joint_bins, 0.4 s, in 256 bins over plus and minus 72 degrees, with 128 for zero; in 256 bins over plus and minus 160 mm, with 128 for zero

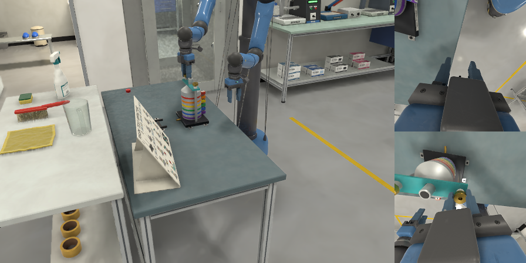R joints -27 54 49 0 -104 37, 641 69 237, -1 0 -100, -18 -98 0, 28. L joints 13 20 88 0 -109 -126, 538 319 122, 0 0 -100, -91 40 0, 44. Torso joints 723. Base. Camera 1894 1247 822, -66 -58 -48, -65 76 -2

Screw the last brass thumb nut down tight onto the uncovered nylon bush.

128 128 128 128 128 213 60 128 128 128 128 128 128 118 128 128 128 128
